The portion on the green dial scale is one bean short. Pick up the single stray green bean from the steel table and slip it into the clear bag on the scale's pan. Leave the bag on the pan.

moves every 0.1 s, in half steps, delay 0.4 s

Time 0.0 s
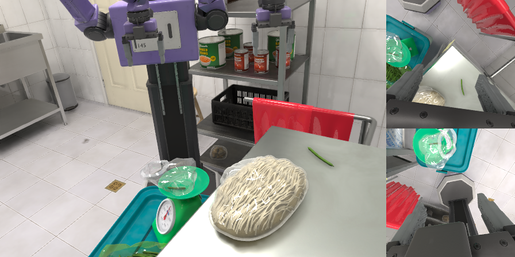C529 R463575499500600500400500502094e391504539 L563575497500600500600500498094e510492556

hold
R490500500498500498500 L503504496500508498500
R475500502499502494500 L506512489501518496500
R457500501498504488500 L509522481501530492500
R445498501497506483500 L512528478502538490500
R435498501497506481500 L512530476500544490500
R431498503497506481500 L514528474500544490500
R429500502497506481500 L514528476500544488500
R426500504497506481500 L516528474500544488500
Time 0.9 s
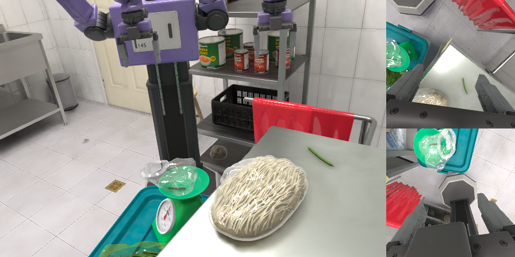C529 R457575499506600499400506504094e382505541 L565578494504600501598496482094e512493553

R423500501495508479500 L514530474500544488500e506512479
R421498501495508479500e411540556 L514530474500544490500e508512479
R423498501495506479500e417544559 L513530474500544490500
R424498504497506479500 L514530474502544490500
R429498502497506481500 L514530474502542488500
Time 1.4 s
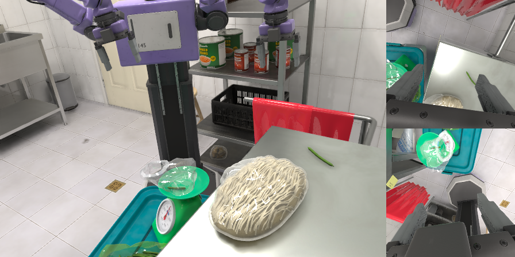C529 R441575499522597495403522509094e360512549 L568585488512599499586489449094e515495549

R433498501497506483500 L515530472500542488500
R441498500496506485500 L513528472500544488500
R447500501498506486500 L513528472500544490500
R463498502 L514530474500544490500
R482500501501502496500 L515530472500542490500
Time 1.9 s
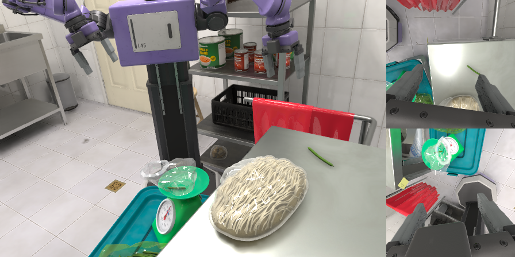C529 R424574499537592491408538513094e343524562 L572592482519598495563484424094e517498545

L515530472500544490500
L515530472500544490500
L515530472500544488500
L513528472500542488500
L513528474500542488500
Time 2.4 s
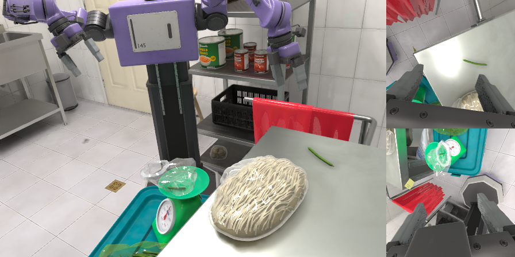C529 R416574499543589489412545515094e337531568 L575599476524596488531480407094e523500541

L511528473502544490500
L511530471502544490500
L513530472500544490500
L513530472500544490500e529516485
L513528472500544490500e531518487
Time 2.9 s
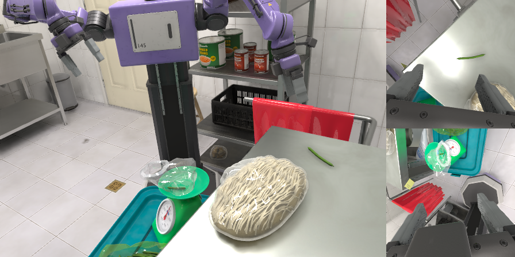C529 R416574499543590489412544515094e337530568 L578605470526594480496480402094e529502538

L511528473500544488500e533520487
L511530473500542490500e540520491
L511530473500544490500
L513528472502544490460
L511528473502544490460
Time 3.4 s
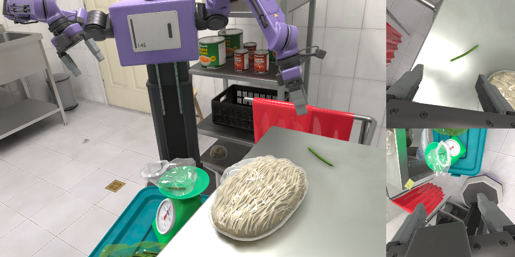C529 R416574499543590489412544515094e337531568 L581612463525592472462483409094e537506535

L511528473500542488460
L509530473500544490476
L511530473500544490500
L511528471500544490500
L511530473500544490500e557538501
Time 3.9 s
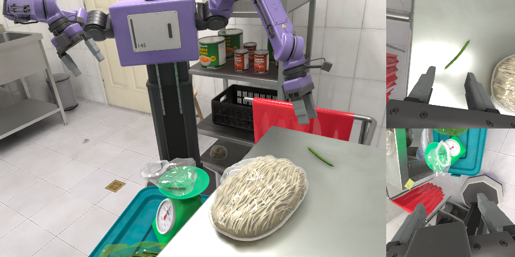C529 R417574499543590489412544515094e337530568 L583619457522591465432488428042e547512533

L509530473500542490500e562542506
L508528475500540490500e563546509
L508524477499536492500e557544512
L509520483499530492500e549540512
L506514489501522494500
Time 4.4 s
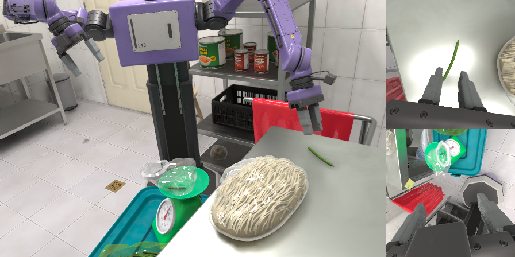C529 R417574499543590489412544515094e337530568 L585626451516590459411495455029e559520533

L503506494
hold
hold
hold
hold
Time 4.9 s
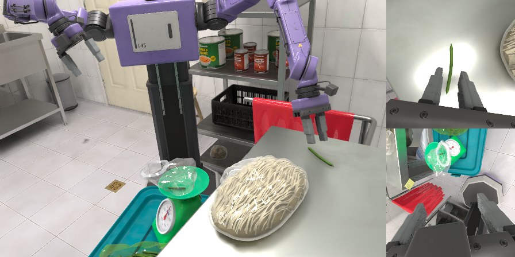C529 R417574499543590489412544515094e337530568 L587630447512589456403500475029e568528535

L497514506500500502497
L494530511500500502496e508512499
L493540515e507516497
L494536513500500500497e501514494
L496532512
L496526510
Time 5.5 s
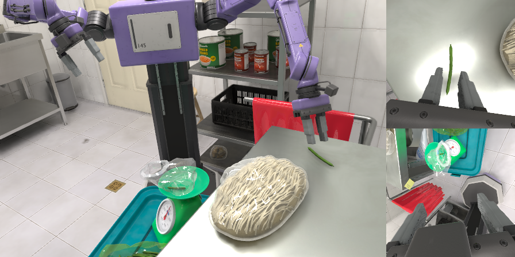C529 R417574499543590489412544515094e337530568 L587631448511589456403500475025e569529535

L497520508
L497514506
hold
L500504502
hold
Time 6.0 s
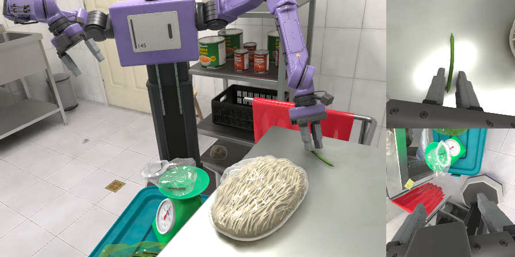C529 R417574499543590489412544515094e337531568 L586639450511589456403500475022e569531534

L500504502500500500497
hold
L498504502500500502497
hold
L498504500502500502497
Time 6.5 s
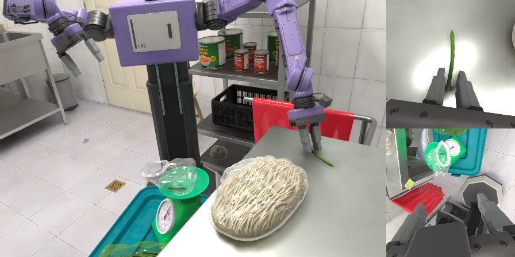C529 R416574499543590489412544515094e337531568 L585640451511589456403500475020e568531534

hold
L496504499502500500497
L496504499500500500500
L496504499500500500497
hold
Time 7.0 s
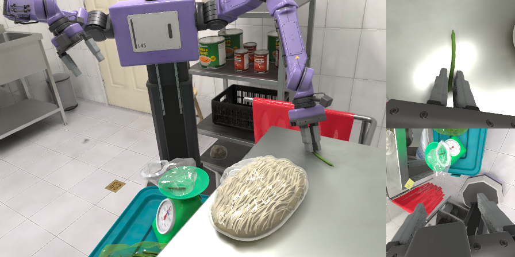C529 R417574499543590489412544515094e337531568 L586640451511589456403500475015e569532534

L498504500500500502497
hold
hold
hold
hold
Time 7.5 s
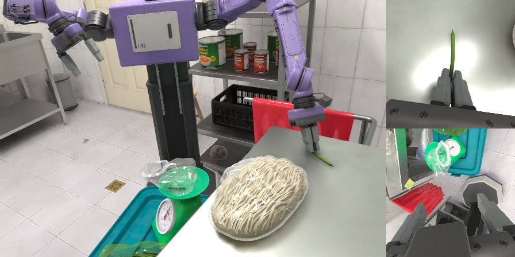C529 R416574499543590489412544515094e337531568 L585640451511589456403500475007e568531534

L492484501
L481464503
L458440507
L435434515500498502500
L411446524505488505500
L396466529511478510500
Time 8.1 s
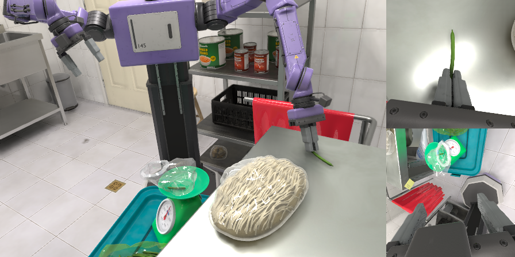C529 R417574499543590489412544515094e337531568 L584637451511589456403499475006e568529534

L383484535514472511500
L376492536514472511500
L370494537512476510500
L368494537512476510500
L368496535512476510500
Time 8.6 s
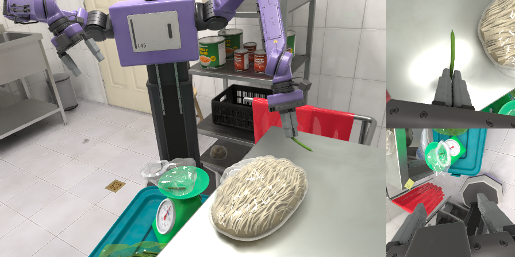C529 R416574499543590489412544515094e337530568 L565627456511591460407496465006e553515534

L369498533512476510500
L368500526512476512500e417492498
L366502524512474512500e423498499
L366504522514472514500e430506496
L365504520516468515500e438514496
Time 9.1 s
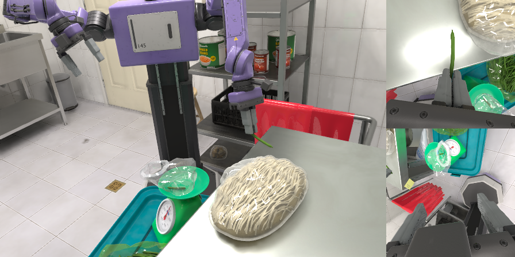C529 R416574499543590489412544515094e337530568 L535626463511595471416493447006e532509532

L366504516516466515500
L364506514516466515500
L364508512516466515500
L365510510518466515500
L365510508517466517500
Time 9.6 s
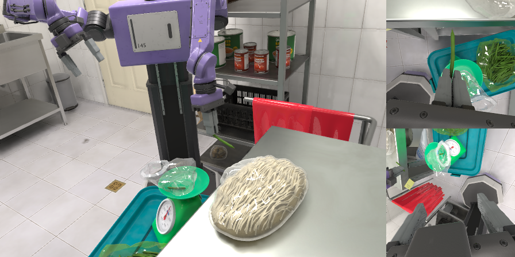C529 R416574499543590489412544515094e337531568 L505626468506598483431492428006e515510531

L367512508517466517500e478548474
L377512508515466517500e489550470
L389514508515466517500e495554469
L391522510512476514500e490560472
L389528512508488513500e484564475
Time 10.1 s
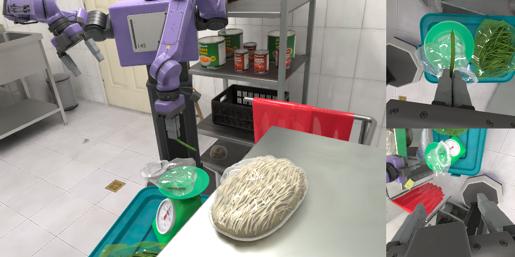C529 R416574499543590489412544515094e337530568 L474629469497600497454496411006e504519528

L394532513504498511500e481566479
L409532513502502511500e485564481
L429532512502502511500e490558484
L448526509e491544490
L469516505501500506500e494524497
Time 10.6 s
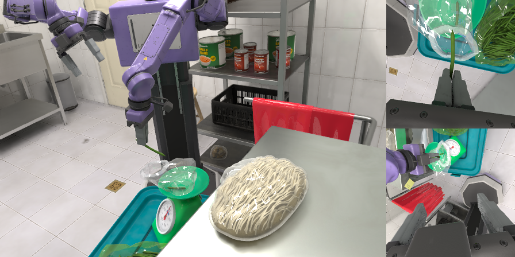C529 R417574499543590489412544515094e337530568 L449634471487599504469500405006e501532522

hold
hold
hold
hold
hold
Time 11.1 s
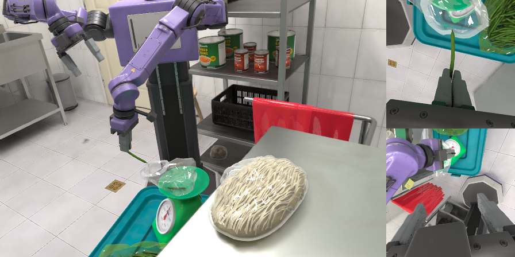C529 R417574499543590489412544515094e337530568 L437639473481598506468500405006e499541520

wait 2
L519514495498500498500
L538530492499500496500
L559546490499500494500
L565552489499500494500
L569554485497500491500
L567554487497500491500
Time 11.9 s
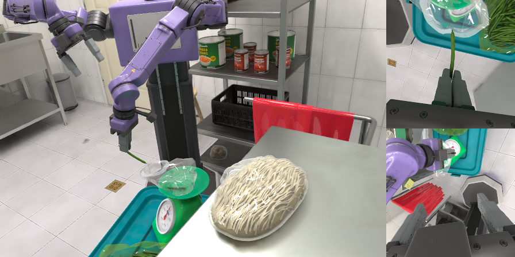C529 R416574499543590489412544515094e337530568 L439640473482598505468499405006e500541519

L563554488496498489500
L554552491496498489500
L541550495494498485500
L531548495493500483500
L519544497493500481500e473534506
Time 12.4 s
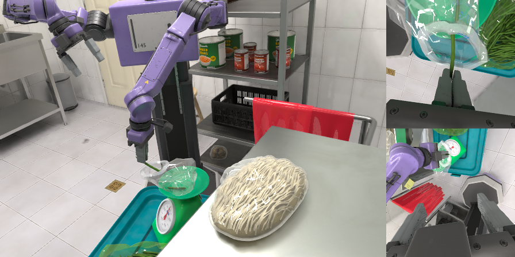C529 R416574499543590489412544515094e337530568 L454652470488599504468500405006e505546517

L511536498493498481500e477536504
L506530499495498483500e483530507
L504522499496498487500e489526504
L504514499497500493500e492518501
hold
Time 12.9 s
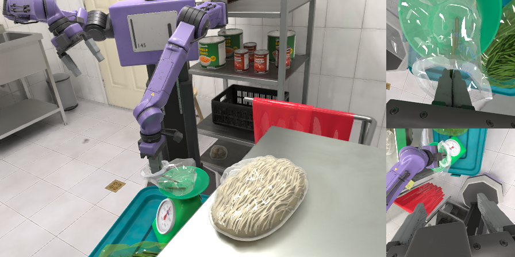C529 R416574499543590489412544515094e337530568 L462663469500600500469500405006e501553517

hold
hold
hold
hold
hold
